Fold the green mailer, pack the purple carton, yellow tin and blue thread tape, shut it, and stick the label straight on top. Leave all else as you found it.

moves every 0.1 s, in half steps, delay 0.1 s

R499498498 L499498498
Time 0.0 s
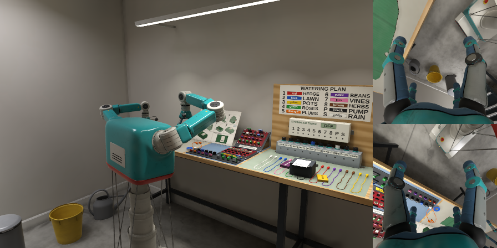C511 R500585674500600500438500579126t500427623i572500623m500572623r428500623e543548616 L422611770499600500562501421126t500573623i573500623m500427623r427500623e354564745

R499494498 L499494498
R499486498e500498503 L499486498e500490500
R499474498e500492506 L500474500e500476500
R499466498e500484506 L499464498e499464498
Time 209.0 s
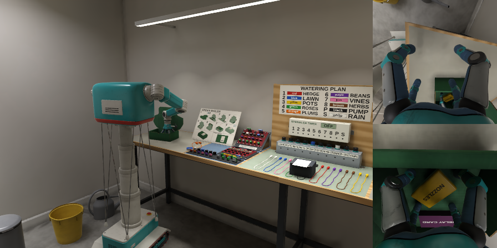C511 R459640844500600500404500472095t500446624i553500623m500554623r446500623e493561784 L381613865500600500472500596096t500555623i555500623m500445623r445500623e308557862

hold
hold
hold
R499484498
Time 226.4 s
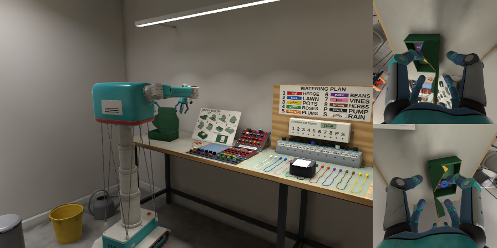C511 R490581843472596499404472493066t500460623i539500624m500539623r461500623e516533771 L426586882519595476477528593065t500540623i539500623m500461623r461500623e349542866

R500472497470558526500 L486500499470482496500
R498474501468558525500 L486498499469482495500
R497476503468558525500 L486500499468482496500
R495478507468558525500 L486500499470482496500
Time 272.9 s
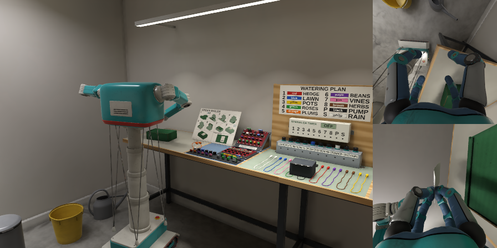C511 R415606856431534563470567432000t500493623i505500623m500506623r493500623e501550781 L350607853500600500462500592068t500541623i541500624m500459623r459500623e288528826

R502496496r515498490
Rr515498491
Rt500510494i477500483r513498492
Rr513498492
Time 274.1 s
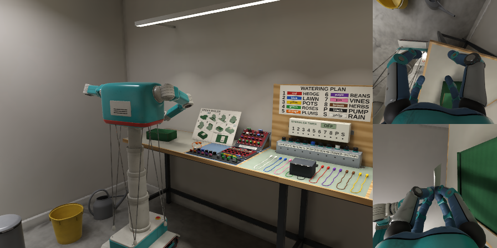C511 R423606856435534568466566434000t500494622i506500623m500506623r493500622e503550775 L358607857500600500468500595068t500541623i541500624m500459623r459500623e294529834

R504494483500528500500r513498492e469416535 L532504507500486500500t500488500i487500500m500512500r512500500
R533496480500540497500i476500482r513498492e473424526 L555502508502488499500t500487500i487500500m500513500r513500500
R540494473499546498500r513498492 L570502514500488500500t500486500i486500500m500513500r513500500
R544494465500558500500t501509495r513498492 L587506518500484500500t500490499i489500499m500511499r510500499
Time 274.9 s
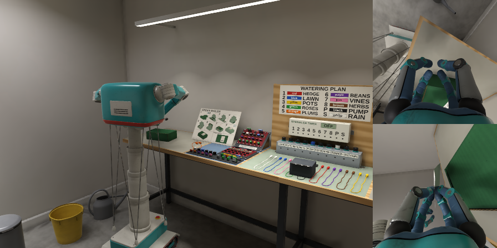C511 R432604847487535593433566466000t500493622i506500623m500506623r493500622e493536786 L381610861500600500445500584017t500516622i515500621m500485621r485500621e312546844

R535502464503572500500r513498492e453552501 L598508516502476499500t500502501i503500501m500498501r498500501
R529504467503570500500r513498492e445546500 L597508514500476500500i504500502
R522506473502558499500r513498492e452542496 L595508516500478500500m500499501r499500501
R511502485502532499500r512498492 L597508517502478499500
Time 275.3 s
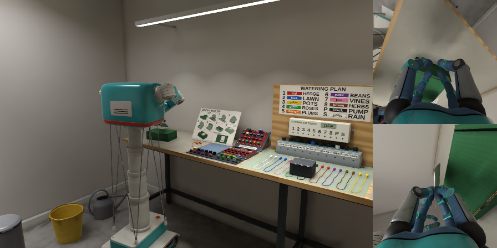C511 R442606839537535586425566505000t500493622i506500623m500506623r493500623e484546786 L404612865500600500431500572019t500516623i516500622m500484622r484500622e333553850

Ri475500481r512498492 L590508515502478499500
Rr512498492 L576504511500480500500
Rt501511493i479500486r514498491 L555502508500486500500
Rr514498491 L527500503
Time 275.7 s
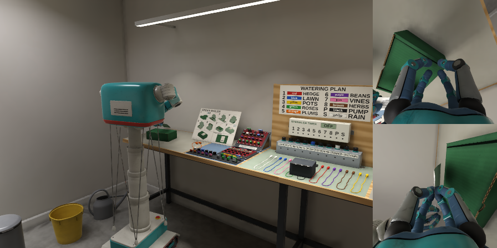C511 R444606837549534580427567516000t500493622i505500623m500506623r493500622e481550785 L423614869500600500420500560020t500517623i516500623m500483623r483500623e353556851

R499498498t501510494i477500483r513498492 L507498499502498499500
Rt501510495r513498493 L499496498
Rt501510495r513498493
Rt501510494r513498492
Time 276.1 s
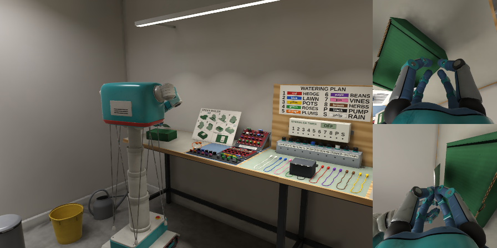C511 R444606837549534580427567516000t500493622i506500623m500506623r493500622e481550785 L427615869500600500418500558020t500517623i516500623m500483623r483500623e357556850

Rt501510494r513498492
R498496501t501510494r513498492 L497496500
Rt501510494r513498492 L496496501
Rt501510494r513498492
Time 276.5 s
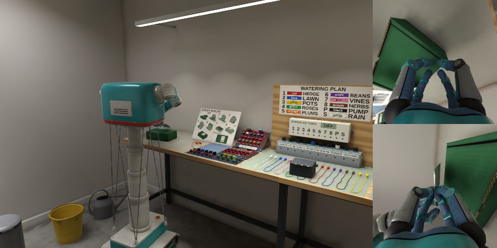C511 R444606837549534580427567516000t500494623i506500623m500506623r493500622e481550785 L427615869500600500418500558020t500517623i516500623m500483623r483500623e357556850

R499498498t501510494r513498492
Rt501510494i476500482r513498492
Rt501510494r513498492
R480500499t501510494r513498492 L480496499500498500500
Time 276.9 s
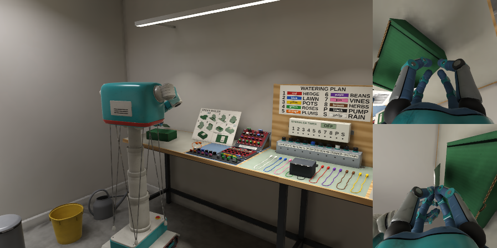C511 R444606837549534580427567516000t500494623i506500623m500506623r493500622e480550785 L427615870500600500418500558020t500517623i516500623m500483623r483500623e357556851

R456506498500496500500t501509494r513498492 L457496500500496500500
R458508497t501509494r513498492e476526494 L459496501
R480510499t501510494r513498492e497530490 L482498500500498500500
R497512497r513498492e502526490
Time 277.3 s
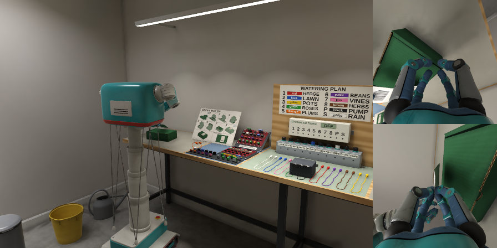C511 R438608837547534581427567515000t500493622i506500623m500506623r493500622e476553785 L420614870500600500417500556020t500517623i516500623m500483623r483500623e351556851

R502512496t501509495r513498493e502522490
R497516497t501509495r513498493 L513498491
R496518495500498500500t501509495r513498493 L534500481
R498518494492498507500t501510495r513498493 L552502471
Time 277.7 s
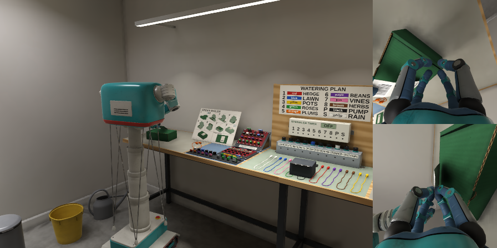C511 R437611837548534581427567515000t500493622i506500623m500506623r493500623e476558783 L421615870500600500417500556020t500517623i516500623m500483623r483500623e352556851

R499516496481500511500t501510495r513498493 L558504466
R499514496473502515500t501509494r513498492 L557506465
R499514496470500518500t501509494r513498492 L554508467
R499512496469500519500t501509494r513498492 L548508470
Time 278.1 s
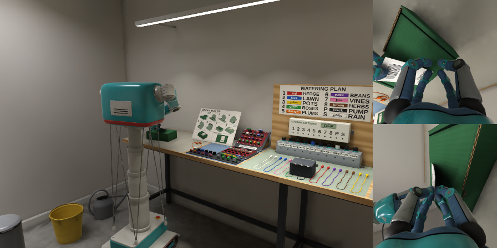C511 R437616836544547576422562507000t500493623i506500623m500506623r493500623e478559782 L433616863500600500417500556020t500517623i516500623m500483623r483500623e362557849

R500512497469500519500t501509495r512498493 L540508473
R497508497478500514500t501509495r512498493 L525506483
Rt501509495r512498493
Rt501509494r512498492
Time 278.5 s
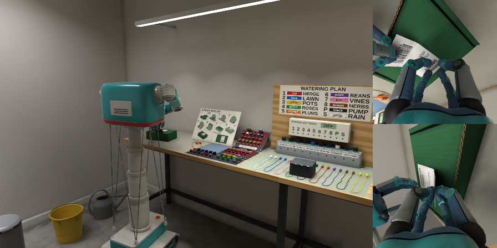C511 R437619836537568564415552494000t500493622i506500623m500506623r493500623e483558782 L442618858500600500417500556020t500517623i516500623m500483623r483500623e371559846

R499496498t501509494i475500481r512498492
Rr512498492
Rt501511493i480500486r514498491 L500498497
Rr514498491 L509506489
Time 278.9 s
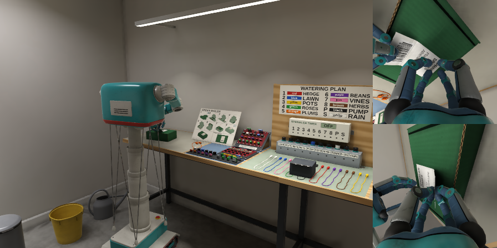C511 R437619835536568564415552494000t500493622i505500623m500506623r493500622e484558782 L442618858500600500417500556020t500517623i516500623m500483623r483500623e371559846

Rt501510494i477501483r513498492 L520516477
Rt501510495r513498493 L521520479
Rt501511494i479500486r514498492 L517520486
Rr514498491 L508516493
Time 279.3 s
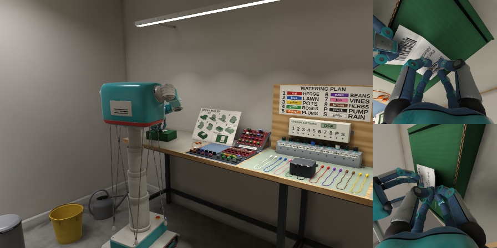C511 R437619835536568564415552494000t500493622i505500623m500506623r493500622e484558782 L446622855500600500417500556020t500517623i516500623m500483623r483500623e374560844

Rt501510494i477501483r513498492 L503514497
Rt501510494r513498492 L500512497
Rt501510494r513498492 L500512497r499500501
Rt501510494r513498492 Lm500499501r498500501
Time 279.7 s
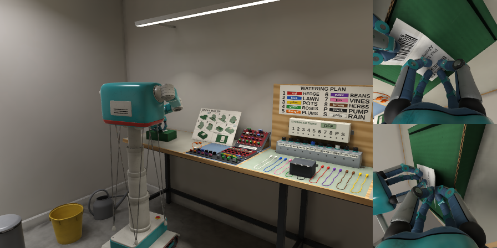C511 R437619835537568564415552494000t500493622i506500623m500506623r493500622e484558782 L447624854500600501417500556019t500516622i516500623m500484623r484500622e376561843

Rt501510494r513498492 Lt500501501
Rt501508496i479500486m500483490r511498494 Lm500498501
Rt500504498i491500495m500493496r505499498 Li501500501
R500496500t500499500i501500500m500501500r499500500 Lt500501502r497500502
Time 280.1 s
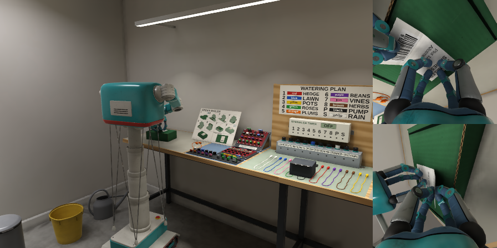C511 R437619835537568564415552494000t500493622i506500623m500506623r493500622e484558782 L447624854500600501417500556018t500516622i516500623m500484623r485500622e376561843

Rt500498500i502500500m500502500r498500500
Rt500497499i503500499m500502499r497500499 Lr496500502
Rt500496499i504500499m500503499r496500499 Lm500498501
Rt500489500i513500500m500510500r489500500 Lt500502501
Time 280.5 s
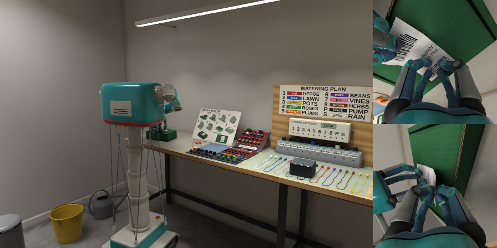C511 R436619835536568564415552494005t500491623i508500623m500509623r491500623e484558782 L447624854500600501417499556019t500516623i516500623m500483623r485500623e376561843

Rt500482501i525500500m500518500r481500501 Li501500500
Rt500477501i536500499m500524501r476500501 Lr496500502
Ri533500496m500520500 Lr495500502
Ri526500495m500512500 Lt500504502
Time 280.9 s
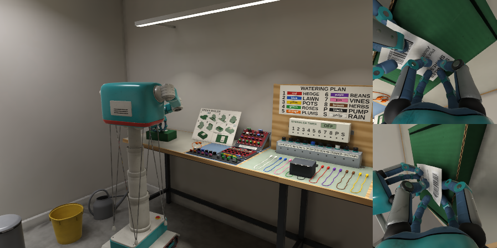C511 R437619836537568564415552494038t500473623i526500623m500524623r474500623e484558782 L447624854500600501417500556018t500515623i517500623m500483623r485500623e376561843

Ri519500496 Lm500498501r494500502
Ri514500499 Lt500505502
R496498493m500501500 Lr494500502
R496498495i509500502 Lt500506502r495500502
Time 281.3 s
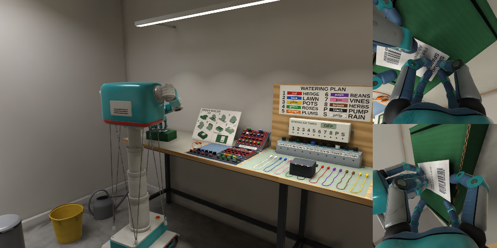C511 R437619836537567564415552494059t500464623i543500619m500536623r464500623e484558782 L447624854501600501417500556018t500515623i517500623m500484623r484500623e376561843

R496496495497500500500i507500503
R496494493496500501500i504500503 Lt500507502m500497501
R493492485494500505500i502500503
R489488478492500507500i500500502 Lt500507503
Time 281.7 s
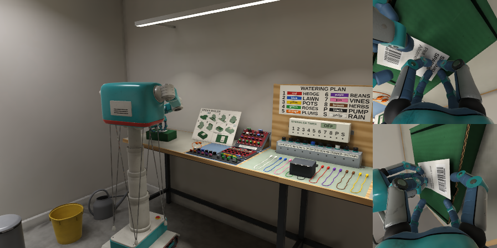C511 R436618835537569563415552493059t500464623i546500622m500536623r464500623e484557782 L447624854501600501417500556018t500515622i517500623m500484623r484500623e376561843

R482484470493500504500i499500502
R481482463496502501500i493500501
R485482455i491500500
R493484448502500499500
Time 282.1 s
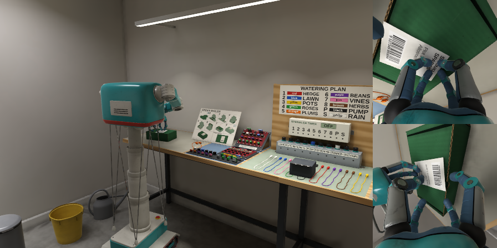C511 R433615829535572560413549491059t500464623i544500624m500536623r463500623e484557782 L447624854501600501417500556019t500516622i517500623m500483623r484500623e376561843

R519478442 Lt500507503
R546472437 Li500500501
R566470435 L494504500
R573470437e573474487 L494496500m500497502
